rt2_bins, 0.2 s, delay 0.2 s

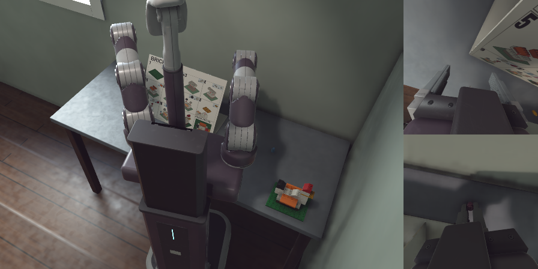R 533 -125 22, 21 2 -98, 12 -99 1, 14. L 391 359 100, 0 0 -100, 0 -100 0, 94. Base. Camera -732 -236 1252, 64 15 -75, 23 -97 0

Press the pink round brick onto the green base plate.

0 128 128 162 128 128 128 254 98 122 146 128 128 137 0 128 128 128
